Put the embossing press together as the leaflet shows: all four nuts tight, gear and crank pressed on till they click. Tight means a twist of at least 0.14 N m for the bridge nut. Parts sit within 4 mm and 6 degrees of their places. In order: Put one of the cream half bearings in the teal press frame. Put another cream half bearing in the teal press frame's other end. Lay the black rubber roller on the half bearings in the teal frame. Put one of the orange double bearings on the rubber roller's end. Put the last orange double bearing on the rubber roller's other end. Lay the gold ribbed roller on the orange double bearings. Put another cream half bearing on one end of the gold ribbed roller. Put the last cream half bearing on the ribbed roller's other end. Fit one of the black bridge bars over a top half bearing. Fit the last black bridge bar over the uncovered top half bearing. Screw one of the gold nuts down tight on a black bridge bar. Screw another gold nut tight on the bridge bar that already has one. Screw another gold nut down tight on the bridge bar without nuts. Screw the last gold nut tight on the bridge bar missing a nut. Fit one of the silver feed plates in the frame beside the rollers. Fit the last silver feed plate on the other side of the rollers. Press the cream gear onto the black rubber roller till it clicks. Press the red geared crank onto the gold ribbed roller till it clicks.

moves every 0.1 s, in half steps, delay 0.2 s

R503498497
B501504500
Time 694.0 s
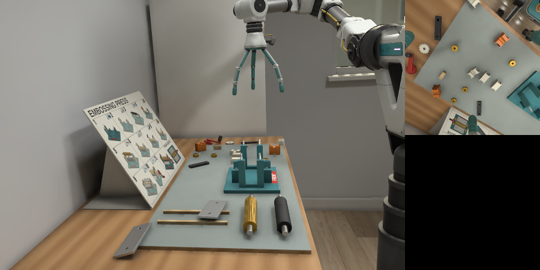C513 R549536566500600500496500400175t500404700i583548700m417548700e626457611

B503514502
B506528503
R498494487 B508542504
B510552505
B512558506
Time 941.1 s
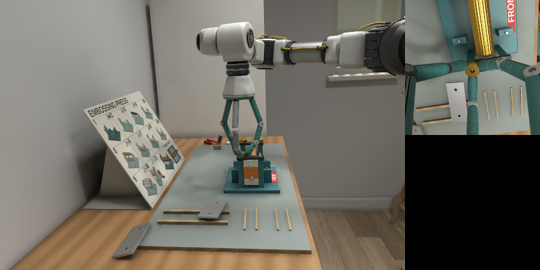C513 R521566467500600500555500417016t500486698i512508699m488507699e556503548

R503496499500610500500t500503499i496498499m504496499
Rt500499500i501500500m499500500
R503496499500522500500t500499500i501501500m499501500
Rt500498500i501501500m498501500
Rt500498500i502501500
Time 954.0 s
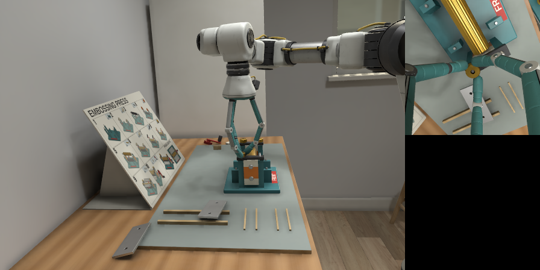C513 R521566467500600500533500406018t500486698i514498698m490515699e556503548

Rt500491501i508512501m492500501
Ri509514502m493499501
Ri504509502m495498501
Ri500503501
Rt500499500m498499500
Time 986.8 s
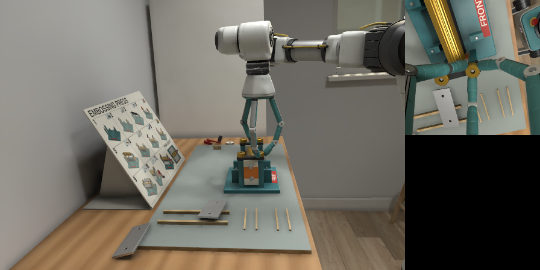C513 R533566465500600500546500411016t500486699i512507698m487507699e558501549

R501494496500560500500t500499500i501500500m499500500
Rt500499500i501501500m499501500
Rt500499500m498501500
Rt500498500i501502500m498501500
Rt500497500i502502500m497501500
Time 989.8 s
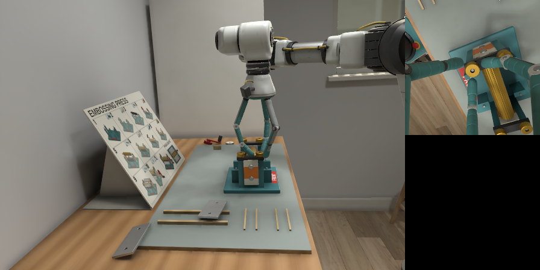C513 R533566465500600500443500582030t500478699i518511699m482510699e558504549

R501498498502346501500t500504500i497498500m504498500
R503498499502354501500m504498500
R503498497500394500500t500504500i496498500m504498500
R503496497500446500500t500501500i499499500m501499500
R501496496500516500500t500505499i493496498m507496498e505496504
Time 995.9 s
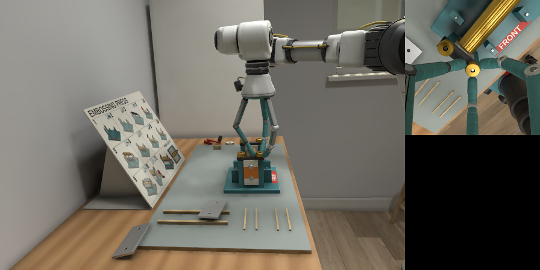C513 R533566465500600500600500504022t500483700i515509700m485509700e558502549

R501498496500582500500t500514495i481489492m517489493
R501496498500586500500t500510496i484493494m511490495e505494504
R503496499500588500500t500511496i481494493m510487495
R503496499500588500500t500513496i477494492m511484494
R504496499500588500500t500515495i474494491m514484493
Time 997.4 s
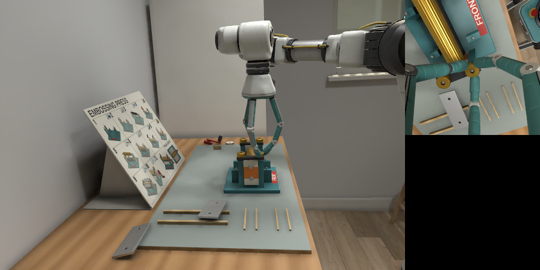C513 R533566465500600500544500410015t500486698i513501698m489510699e558501549

R499496496500540500500i477505493e506496506
R499498496500556500500
R499498496499564502500
R499498496499566502500
R499496496500564500500
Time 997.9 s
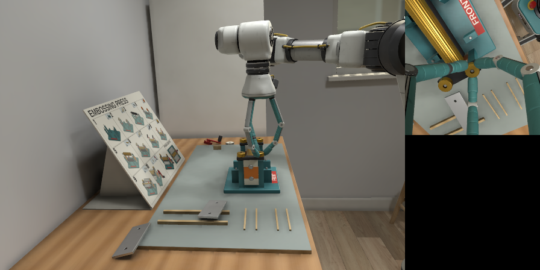C513 R533566465500600500529500404015t500486698i513502699m487508699e558500549

R499496496500546500500
R499496496500528500500
hold
hold
hold
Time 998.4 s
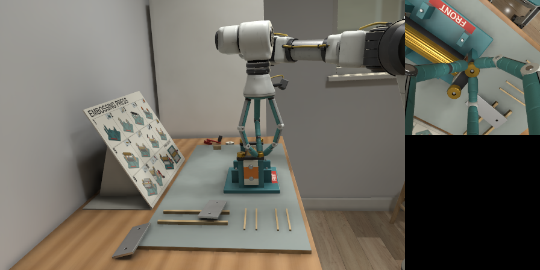C513 R533566465500600500493500400015t500486698i513502698m487508699e558500549

hold
Rt500510497i486498496m512487495
Rt500503499i494501499m503494498
Rt500499500i500501500m499500500
Rt500499500i500502500m498500500
Rt500499500i501503500m497500500
Rt500498500m497501500
Rt500496500i502503500m497502500
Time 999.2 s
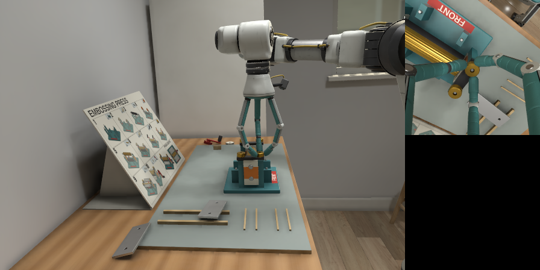C513 R533566465500600500490500400019t500484699i515501699m487510699e558500549

Ri501502499
Rt500499500
Rt500499500i502503500m499500500
Ri501504501
Ri501505501
Rm499500500
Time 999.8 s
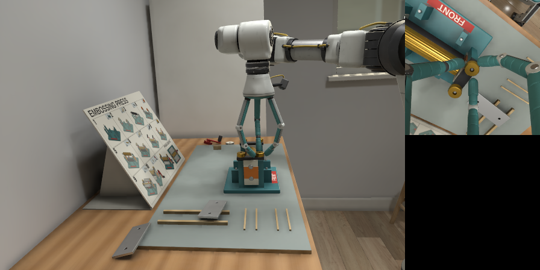C513 R533565465500600500490500400026t500480699i518505698m483511699e558500549

hold
hold
R503500499500450500500e508498507
R502500501500402500500i500501500
R502500501500362500500
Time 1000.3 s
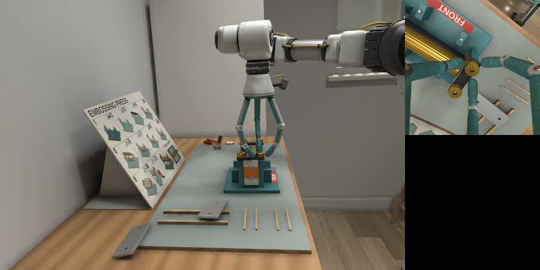C513 R533565465500600500491500400029t500479699i518510699m482511699e558500549

R503498499500348500500
R503498499502342501500e504508506
R503498497501340503500t500501500i498499500m502499500
R503498497501340503500t500504500i496498500m504497500
R503498499500348500500e507502504
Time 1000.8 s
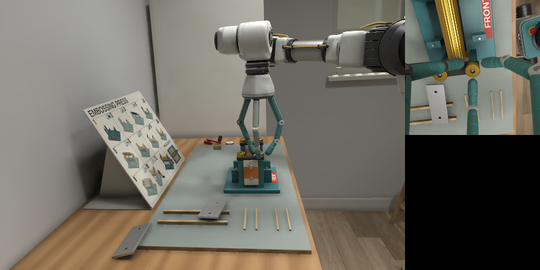C513 R533566465500600500574500433029t500479699i518511699m482511699e558501549

R503498499500388500500t500504500i496497500m504497500
R501498498500440500500t500501500i498499500m502499500
R503498499500500500500t500507498i491494497m510495497
R501498498500544500500t500511496i485491494m515491494
R501498498500570500500t500511496m515491494
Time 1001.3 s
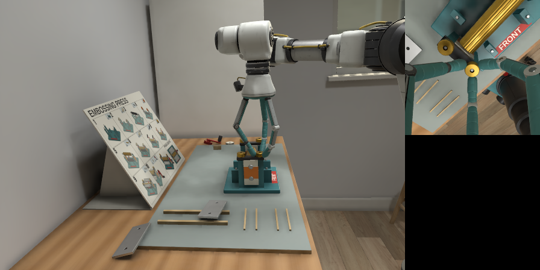C513 R533566465500600500600500506020t500484699i514508699m486508699e558501549

R501498498500582500500t500512496i485491494m515489494
R503498499500586500500i484492494
R503496499500588500500t500513496i480493493m514484493
R503496499500588500500t500515495i477494491m514482492
R503496499500588500500t500513496i480497493m513481493e505494504
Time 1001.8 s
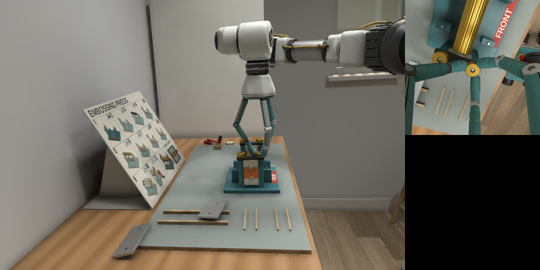C513 R533566465500600499592500460016t500485698i514504699m490511699e558501549

R501498496500588500500t500510497i483501495m509482494
R501496496500582500500t500511497i481503495m510480493
R501496496500560500500t500512496i478504494m512478492
Rt500514495i475505493m513476491
R501496496500516500500i475507493m512474491
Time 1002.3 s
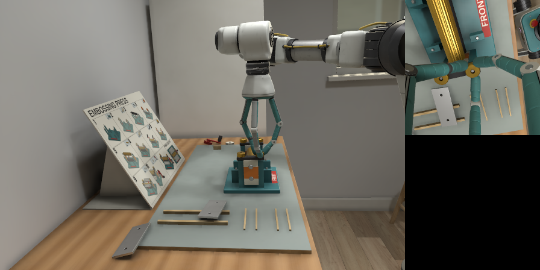C513 R533566465500600500554500416015t500486698i513500698m490511699e558501550

Ri478509494m511474491
Rt501511496i481509495m510475492
Ri482509496m510476493
Rt500508498i491500497m511488495
Rt500503499i495502499m503494498
Rt500499500i500501500m499500500
Rt500499500i500502500m498500500
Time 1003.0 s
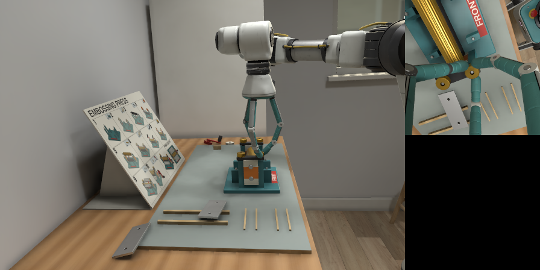C513 R533566465500600500545500410015t500487698i512498698m490513699e558501550

Rt500499500i501502500m497500500
R501498496t500498500i501503500m497500500
Rt500494500i504507500m494501500
Rt500490500i508512500m492501500
Rt500493501i509513501m493500501
Rt500497501i504508501m496499500
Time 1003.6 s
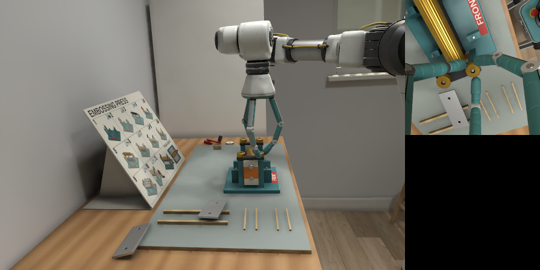C513 R533566465500600499544500410023t500482698i516501698m486514699e558500549

Ri500503501m498498500
Ri498500500
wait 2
R501490496
R499482496500498500500
R490468491501492503500
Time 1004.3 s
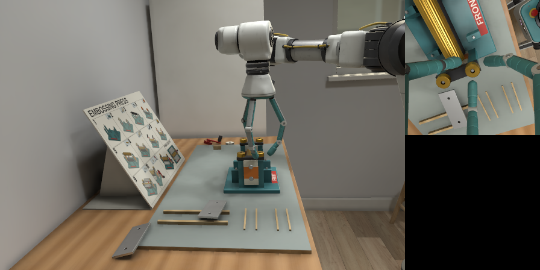C513 R533566465500600499545500411037t500475699i522513699m479512699e558501550

R480460485501486503500t500497500i502501500m497502500
R463456473500476506500t500491500i507504500m492504500
R447460464500468506500t500486500i512507500m488507500
R433472455499460508500t500483500i515509500m486508500
R426484451501456511500t500483500i515509500m485509500
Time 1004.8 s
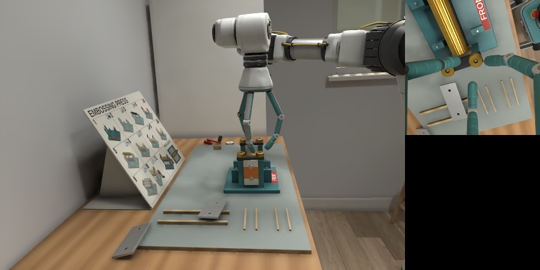C513 R530560463499600500550500414044t500472699i524514699m476514699e556498547

R422500449501454511500t500483500i515509500m484509500e463494459
R422514447502454513500t500483500i515509500m484509500e463504459
R420534449502454513500t500483500i516509500m485509500e465512459
R422554447502452513500t500483500i516509500m485509500
R420574449505452512500t500483500i515509500m485509500
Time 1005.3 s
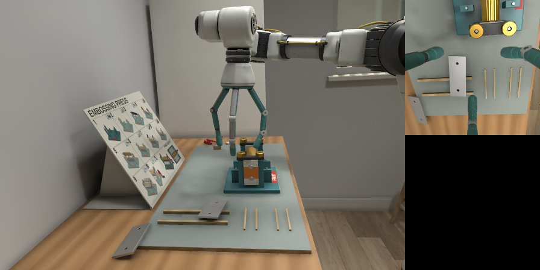C513 R515558454493600498573504432098t500444699i547528700m452528700e548497538

R422584449505454512500t500484500i514508500m486508500
R427586453505458512500
R436580458505462512500
R452562467503470511500
R466540476501478509500
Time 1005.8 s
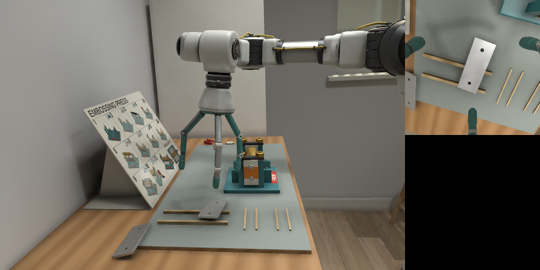C513 R498572444487599498590511459151t500418700i571541700m430541700e540503528

R483522486
hold
R499502496
hold
hold
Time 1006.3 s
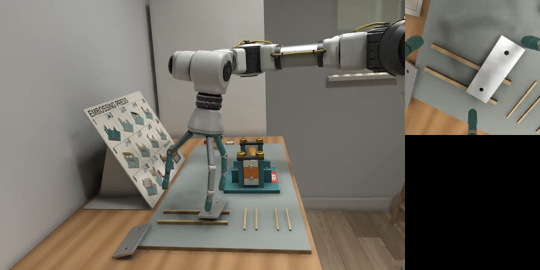C513 R491581440483598497595516472153t500417700i572541700m429541700e537507524

R501502498
R501506498
R500516500501500498500
R500522500
R500526500501498498500
R500526500
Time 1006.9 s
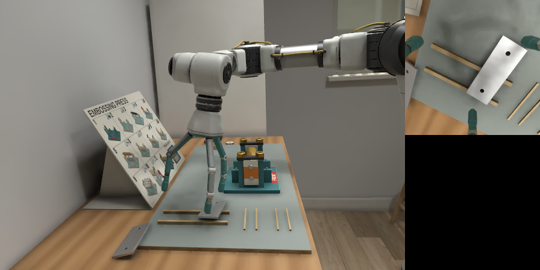C513 R491582440482598496595516473153t500417700i572541700m429541700e537508524

R501520498
R501514498
R503508499
R503504499
hold
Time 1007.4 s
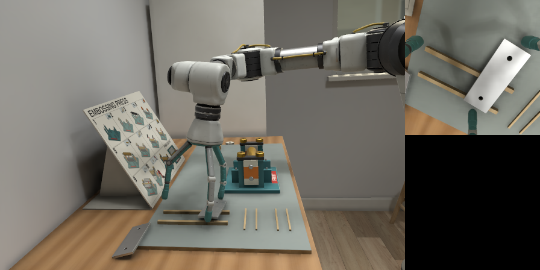C513 R490587440483599496595515473153t500417700i572541700m429541700e537510524

Rt500505500i496498500m504498500
Rt500511500i491495500m509495500
Rt500512500i490494500m509495500
Rt500505500i496498500m502499500
Rt500502501i495497501m505497501
Rt500505501i489494502m511494502
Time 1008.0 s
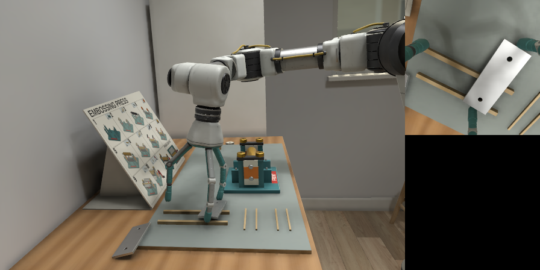C513 R491588440484599497595515473136t500427700i565537699m435537700e537510524

Rt500509501i485492502m515492502
Ri485493502
Rt500504500m514495501
Rt500507500i482493501m518493500
Rt500507499i483494500m518493499
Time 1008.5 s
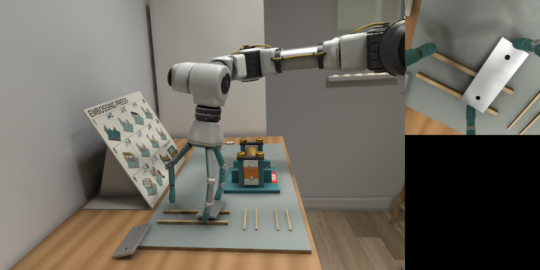C513 R491588440484599497595515473124t500436701i563533700m437533701e537510524

hold
Rt500490499i497503499m503505499
Ri497504500m503507500
Ri496504500m504507500
Ri495504500m505504500
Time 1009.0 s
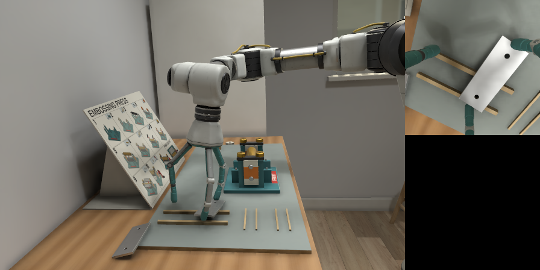C513 R490588440484599497595515473122t500437700i562532699m438531699e537510523

Rm506502500
Ri494503501
Ri493503501m507499501
Rm507498501
R503498499i492502501m508497501
R503496497m509497501
R503494497i491502501m509496501
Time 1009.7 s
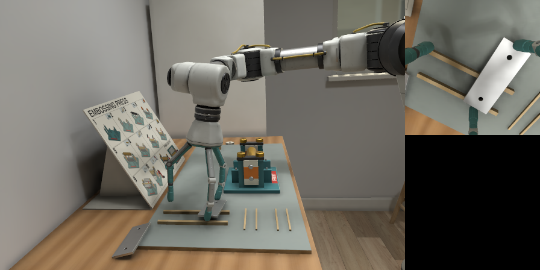C513 R490588440484599497595515474128t500432700i562535699m438538699e537510524

R503490499m510496501
R503486499i490500501
R503484499i490498501m511497501
R501484498i489497501
R501488498i489496501m512497500
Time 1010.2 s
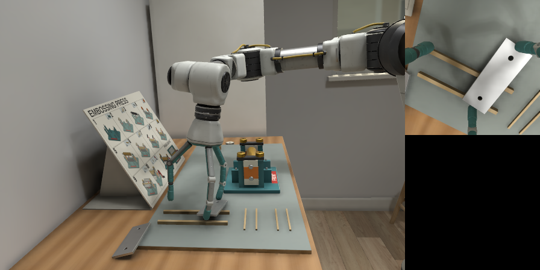C513 R490587440483599497595515473128t500432700i562538699m438535699e537510524

R501490498i488495501
Ri487494501
Rm512498501
Ri485495501
Ri485495501m513498501
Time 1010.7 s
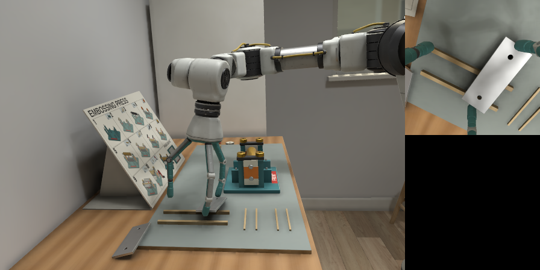C513 R490585440483599497595515473127t500432700i563536699m439534699e537509524

Ri484495501
Ri484495501
Ri483495501m514498501
R503492499
R504484499i482495501m515498501
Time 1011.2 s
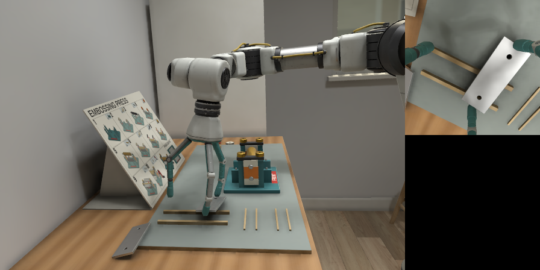C513 R490585440483599497595515473127t500432700i562535699m439534699e537509524

R511466504
R519444513502500501500i481496500m516498501e510468516
R532418523504498501500
R547394536506498500500i480496500m517498501
R562382548508496501500
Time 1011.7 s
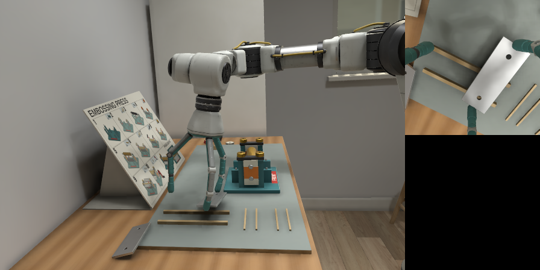C513 R491581441483598497595515473126t500432700i562534700m439534699e538507525

R573384560510496501500i480496500m519497501
R586402570510494501500
R598428580512494502500i479496500m520497501
R610456588512492502500
R618478595514492502500i478496500m521497501e582488584
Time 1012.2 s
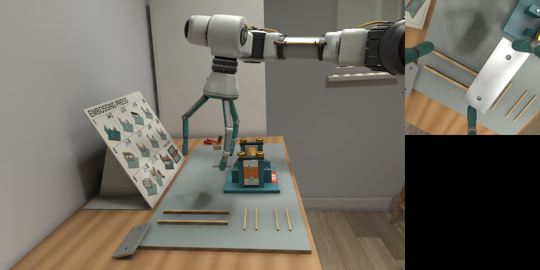C513 R503560451481598501596518477126t500432700i561534699m438534699e544496534

R621500598514492502500e591494582
R618516595514492502500i478497500m522497501
R607536585515494501500i477497500
R587556568513494500500m523497501
R564568550i476496500
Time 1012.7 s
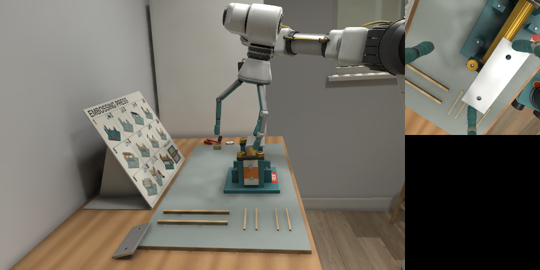C513 R525556470478597508596523484126t500432700i561534699m438535699e560493550

R538572531i476496500m524496501
R518564516m525496501
R499550508503500499500i475496500
R489534503m526496501
R482520503
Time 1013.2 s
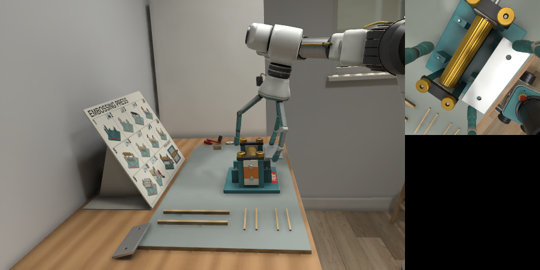C513 R537568481478597513596524487126t500432700i561534699m438535699e571499558

R480510502i474496500m527496501
R485504501
R492502499i473496500m528496501
hold
Rm529496500
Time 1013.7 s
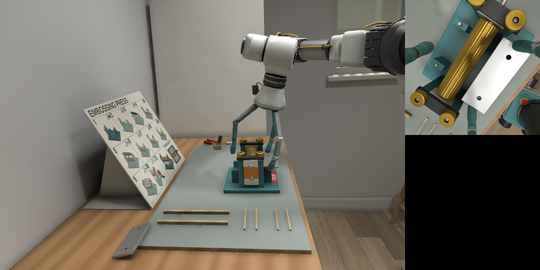C513 R534573483478597513596523487126t500432700i561534699m438534699e571501558

Ri472496500
Rm530496500
Ri471495500
Ri471495499
R501496498i470495499m531495500
R498496499
R496498501m532495499
R496498501i469495499
R496500499499502497500m533495499
R498502499i468494499
